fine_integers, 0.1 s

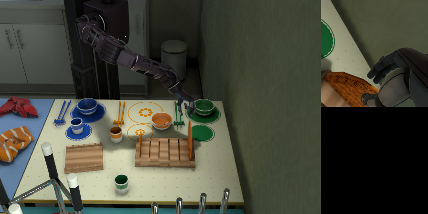R 615 -87 194, 25 -35 -90, 78 63 -2, 24, tips 12 21 104, 20 57 105, 5 58 105, -8 34 55, -18 33 50. Base. Camera 1325 -1107 1177, -51 61 -61, 76 65 1
61550,-8745,19422,11760,24671,-2966,2412,1230,2077,10426,2013,5737,10499,536,5760,10538,-800,3421,5510,-1786,3301,4988,0,0,0

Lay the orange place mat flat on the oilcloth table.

63862,-9133,19639,11354,24395,-2854,2424,1229,2093,10425,2020,5790,10474,539,5754,10541,-802,3429,5534,-1772,3301,4999,6,9,0
